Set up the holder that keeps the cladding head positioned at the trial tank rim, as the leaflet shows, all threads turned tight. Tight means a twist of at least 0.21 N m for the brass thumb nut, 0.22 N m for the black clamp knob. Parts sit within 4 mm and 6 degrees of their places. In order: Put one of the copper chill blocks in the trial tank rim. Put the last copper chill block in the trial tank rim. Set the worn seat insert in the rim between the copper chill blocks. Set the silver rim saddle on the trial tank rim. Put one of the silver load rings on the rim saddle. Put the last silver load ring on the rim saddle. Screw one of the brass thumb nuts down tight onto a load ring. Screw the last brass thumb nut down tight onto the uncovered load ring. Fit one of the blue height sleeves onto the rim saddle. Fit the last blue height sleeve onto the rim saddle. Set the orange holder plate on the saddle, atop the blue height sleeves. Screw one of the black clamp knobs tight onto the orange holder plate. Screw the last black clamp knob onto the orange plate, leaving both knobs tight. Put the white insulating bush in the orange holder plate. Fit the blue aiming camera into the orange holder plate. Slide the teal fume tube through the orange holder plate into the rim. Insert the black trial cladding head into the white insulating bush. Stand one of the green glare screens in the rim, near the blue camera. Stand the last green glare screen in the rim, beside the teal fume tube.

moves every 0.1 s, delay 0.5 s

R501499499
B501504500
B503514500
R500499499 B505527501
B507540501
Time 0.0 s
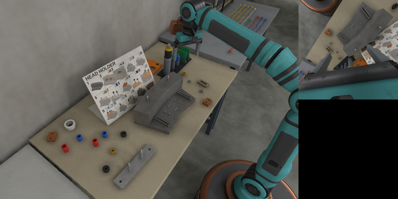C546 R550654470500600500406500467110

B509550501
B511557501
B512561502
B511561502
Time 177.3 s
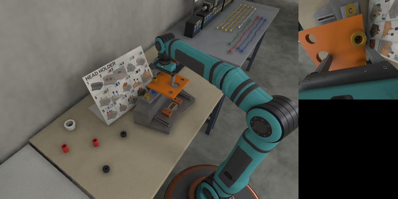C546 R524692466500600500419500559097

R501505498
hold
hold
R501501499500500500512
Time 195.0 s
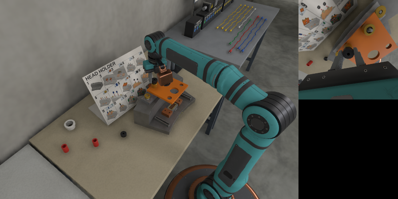C546 R512687463500600500594500534032

R500499499500566500500
R500499499500568500500
R500499499500568500500
R500499499500568500500
R500499499500568500500
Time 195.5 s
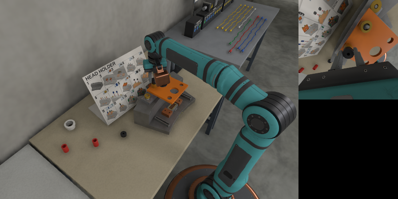C546 R512687463500600500599500511032

R500499499500569500500
R500499499500569500500
R499499499500569501500
R499499499500568501500
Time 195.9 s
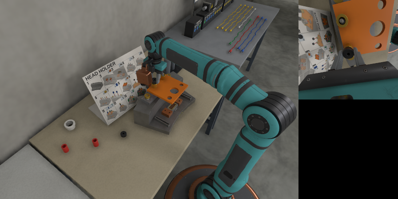C546 R512687463500600500577500436032

R499499500500568501500
R499499500500568501500
R499499500500568501500
R500499500500568501500
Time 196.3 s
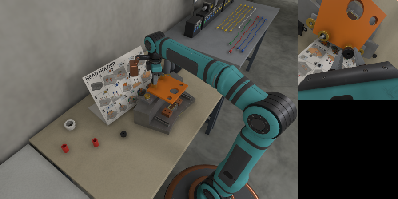C546 R512688463500600500505500400032

R500499500500569501500
R500499500500569501500
R500499500500569500500
R500499500500568500500
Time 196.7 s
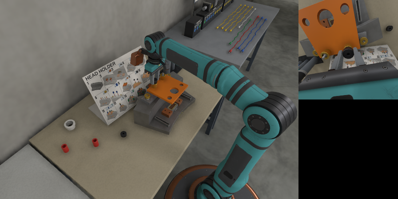C546 R512688462500600500431500428032

R500499500500568501500
R500499500500568501500
R501499500500568500500
R501499500500569500500
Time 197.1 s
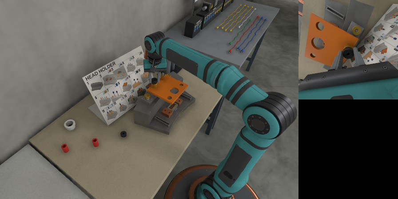C546 R512688462500600500400500502032

R501499500500569500500
R501499500500569500500
R501499500500568500500
R501499499500564500500
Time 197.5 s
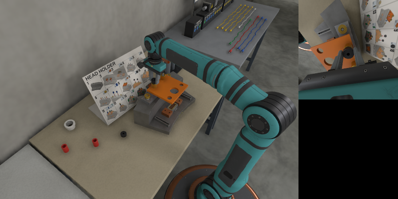C546 R512688462500600500433500574032

R501499499500545500500
R501499499500524500500
hold
hold
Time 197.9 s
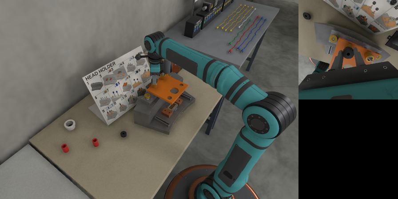C546 R512688463500600500510500600032

hold
hold
R501499499500500500511
hold
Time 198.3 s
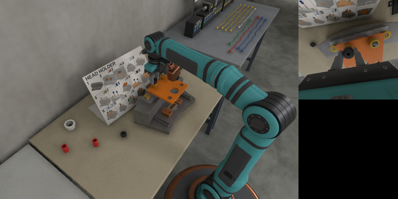C546 R512688463500600500564500577032

hold
hold
R501499499500488500500
R501499499500466500500
R501499499500447500500
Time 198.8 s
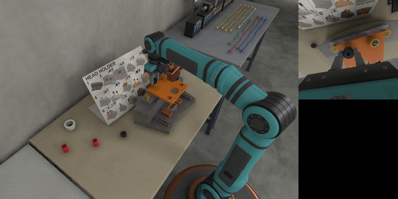C546 R512688463500600500565500576038

R501498500501436501500
R500498500501433501500
R501499499501432500500
R501499499501432500500
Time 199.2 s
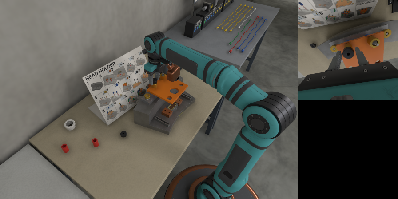C546 R512688463500600500563500578043

R501499499501433500500
R501499499500433500500
R500499499500433500500
R500499499501432500500
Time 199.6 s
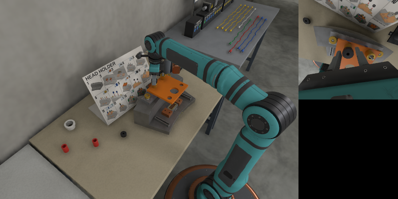C546 R512688463499600500499500600043

R501499499501432500500
R501498499501433500500
R501499499500433500500
R501499500500433500500
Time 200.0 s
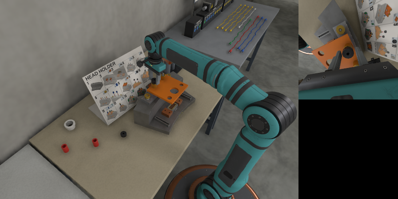C546 R512688463500600500427500568043

R501499499500432501500
R501499499500433501500
R501498499500433500500
R501499500500433500500
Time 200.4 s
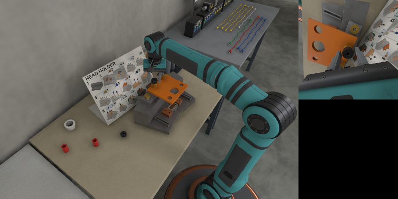C546 R512688463500600500400500493043

R501499500500432500500
R501499499500432500500
R501499499500432500500
R501499499500433500500
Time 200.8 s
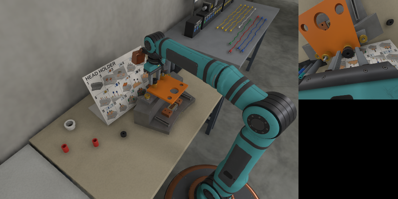C546 R512688463500600500436500423043

R501499500500433500500
R501499499500433500500
R500498499500433500500
R500499499500432500500
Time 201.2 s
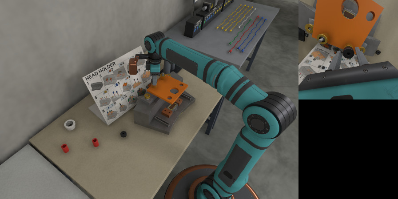C546 R512688463500600500512500401043

R500499500500436500500
R501499500500445500500
R501499499500459499500
R501499499501476499500
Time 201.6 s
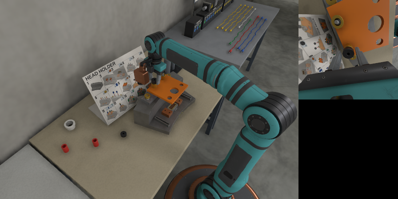C546 R512688463499600500580501441043

hold
R501498499500497500500
hold
hold
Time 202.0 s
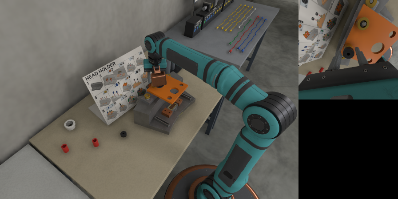C546 R512688463499600500599501513043

hold
R501499499500500500460
R501499499500500500460
R500499499500500500467
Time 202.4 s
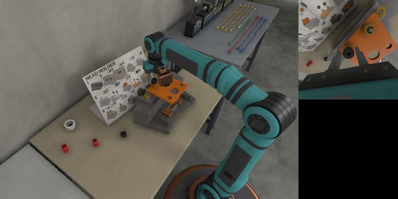C546 R512688463500600500594500534043

hold
R500499499500504500500
R500499499500523500500
R500499499500545500500
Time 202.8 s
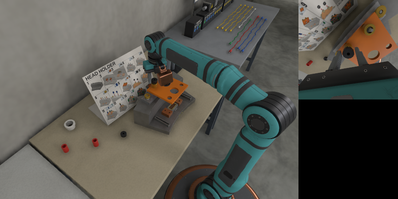C546 R512688463500600500594500534033

R500499499500561500500
R500499499500567500500
R500499499500569500500
R500499499500569500500
R500499499500569500500
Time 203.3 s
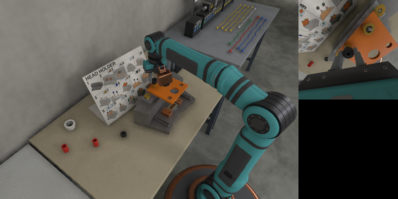C546 R512688463500600500596500527032

R500499499500569500500
R500499499500569500500
R500499499500569500500
R500499499500568501500
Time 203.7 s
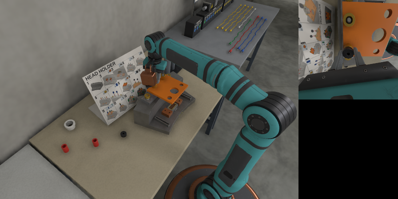C546 R512688463500600500589500454032

R500499499500568501500
R500499499500568500500
R500499500500569500500
R500499500500569501500
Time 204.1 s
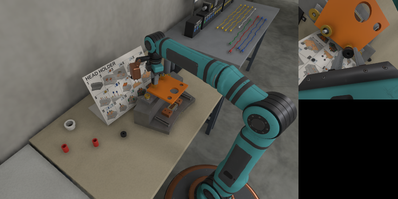C546 R512688463500600500526500403032

R500499500500569501500
R500499500500568501500
R500499500500568501500
R500499500500568501500
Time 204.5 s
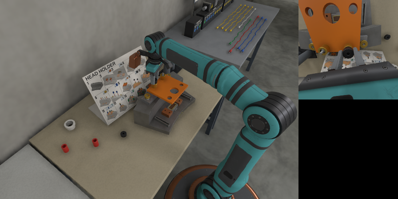C546 R512688462500600500447500415032

R500499500500568501500
R500499500500568501500
R500499500500569501500
R500499500500569501500
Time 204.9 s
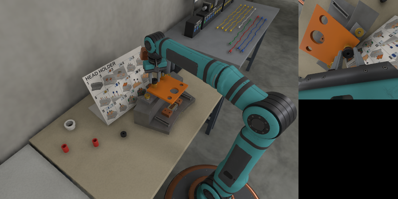C546 R512688462500600500402500482032

R500499500500569501500
R500499500500568501500
R501499500500568501500
R501499500500568501500
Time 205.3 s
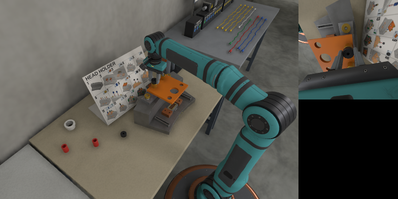C546 R512688462500600500419500559032

R501499500500565500500
R501499499500546500500
hold
hold
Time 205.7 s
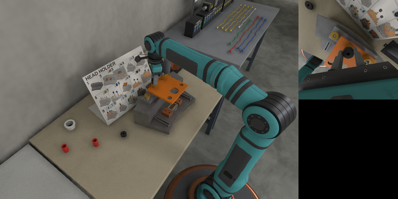C546 R512688463500600500489500599032

hold
hold
R501499499500500500511
hold
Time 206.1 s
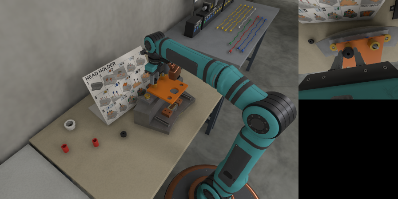C546 R512688463500600500560500580032

hold
hold
R500499500501497500500
R500499500501478500500
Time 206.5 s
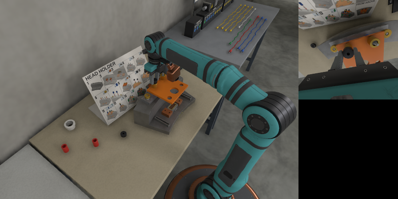C546 R512688463500600500564500576032

R500499499500456500500
R501499499500440500500
R501499499500434500500
R501499499500433500500
R501499499501433500500
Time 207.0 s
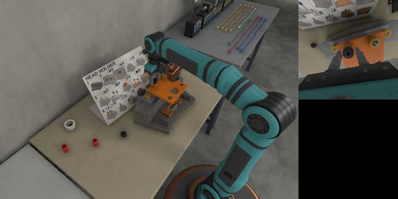C546 R512688463500600500564500577043

R501499499501432500500
R501499499501432501500
R501498499500432500500
R501499499500433500500
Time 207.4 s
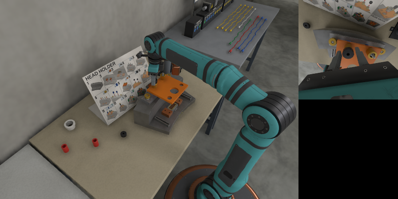C546 R512688463500600500509500600043

R501499499500433500500
R501499499500433501500
R501498500501433501500
R501498500501433501500
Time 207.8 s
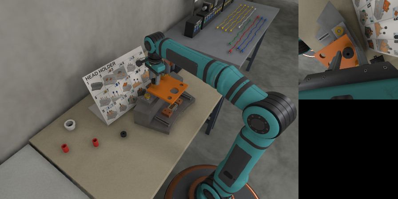C546 R512688463500600500433500575043

R501499499501432500500
R501499499500432500500
R500499499500432500500
R501499500500433500500
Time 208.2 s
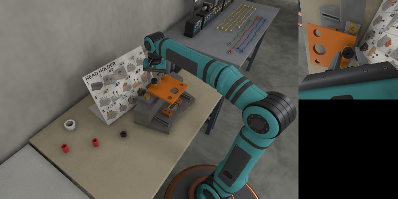C546 R512688462500600500400500503043

R501499499500433500500
R501499499500433500500
R501499499500433500500
R501499500500432500500
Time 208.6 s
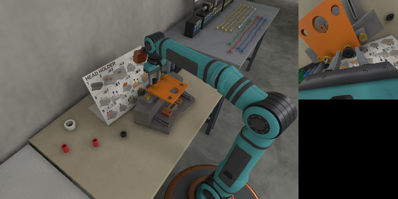C546 R512688463500600500429500430043

R501499500500432500500
R500499499500432500500
R500499499500433500500
R501499499500433500500
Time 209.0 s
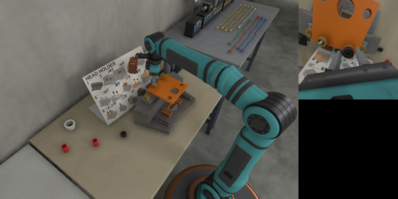C546 R512688463500600500502500400043

R501499500500433500500
R501499499500440500500
R500498499500451499500
R501498499500468499500
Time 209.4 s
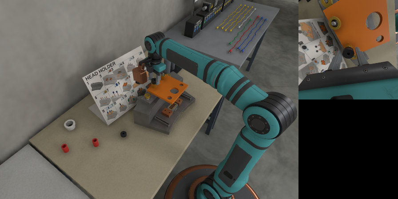C546 R512688463499600500574501433043

hold
R501499499500494500500
hold
hold
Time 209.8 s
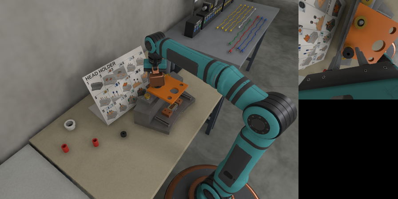C546 R512688463499600500600501506043

hold
hold
R501499500500501500460
R501499500500501500460
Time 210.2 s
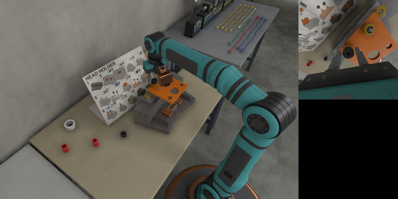C546 R512688463500600500594500534043

R501499499500500500460
R500499499501500500490
R500499499500504500490
R500499499500523500490
R500499499500545500500
R500499499500560500500
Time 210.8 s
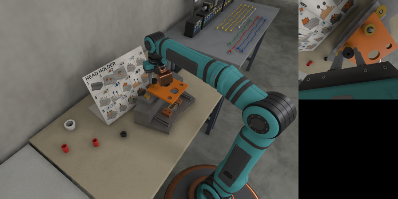C546 R512688463500600500594500533033

R500499499500567500500
R500499499500568500500
R500499499500569500500
R500499499500569500500
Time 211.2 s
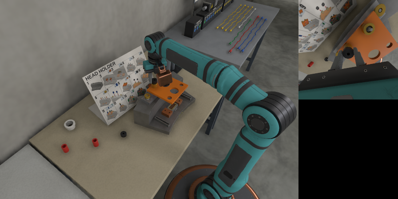C546 R512688463500600500596500526032

R500499499500569500500
R500499499500569500500
R500499499500569500500
R500499499500569500500
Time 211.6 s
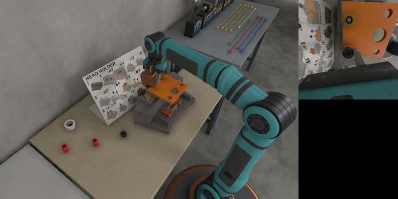C546 R512688463500600500589500453032

R500499499500569501500
R500499499500569501500
R500499500500568501500
R500499500500568501500
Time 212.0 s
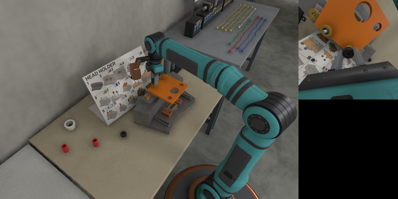C546 R512688463500600500526500403032

R500499500500568501500
R500499500500569501500
R500499500500569501500
R500499500500568501500
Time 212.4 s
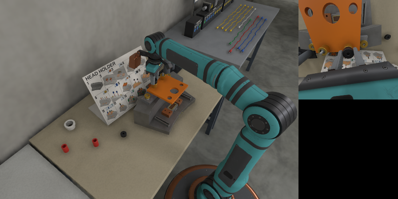C546 R512688462500600500447500416032

R500499500500568501500
R500499500500568501500
R500499500500569501500
R500499500500569501500
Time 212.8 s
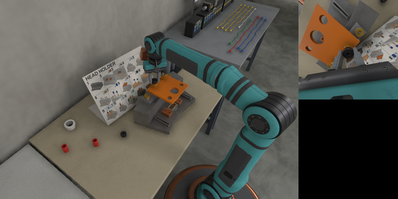C546 R512688462500600500402500481032

R500499500500568501500
R501499500500568501500
R501499500500568501500
R501499500500569500500
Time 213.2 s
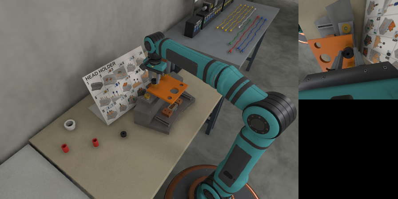C546 R512688462500600500419500559032

R501499499500565500500
R501499499500546500500
hold
hold
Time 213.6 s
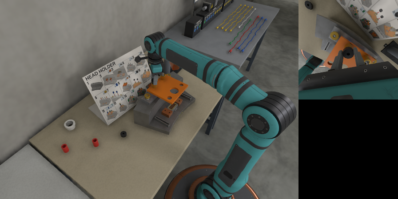C546 R512688463500600500489500599032

hold
hold
R501499499500500500511
hold
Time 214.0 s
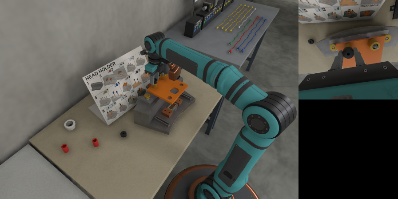C546 R512688463500600500560500580032

hold
hold
R500499500501497500500
R500499500501478500500
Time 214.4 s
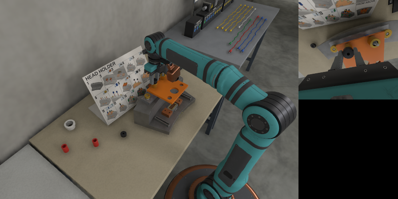C546 R512688463500600500564500576032

R501499499500456500500
R501499499500439500500
R501499499500433500500
R501499499501432500500
R501498499501432500500
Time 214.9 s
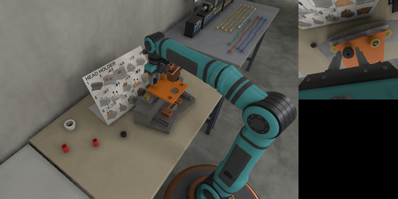C546 R512688463500600500564500577043

R501498499500432500500
R500499499500432500500
R500499499500432500500
R501499499501432501500
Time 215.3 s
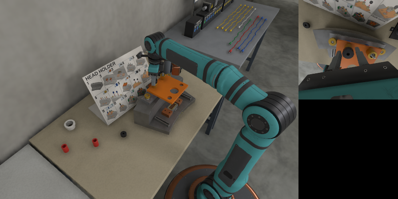C546 R512688463500600500508500600043

R501498499501432501500
R501499499501432501500
R501499500500432500500
R501499500500432500500
